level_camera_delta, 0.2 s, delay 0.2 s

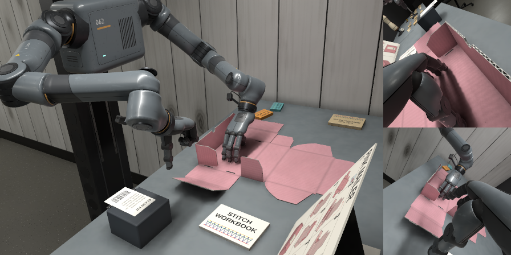R -64 462 835, 10 98 15, 54 -18 82, 70, tips 17 -13 122, 29 104 124, 6 44 75, -13 40 67. L 101 611 1083, -1 100 -3, 55 3 84, 96, tips 17 13 121, 29 -106 123, 6 -108 124, -18 -107 121. Base. Camera 627, -4 43 90, 100 8 0

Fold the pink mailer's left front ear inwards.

R517502527497500502476t500518502i499487501m500500500r500500500 L504497510507500499487t499495501i500499501m500533501r500500500 B500500500
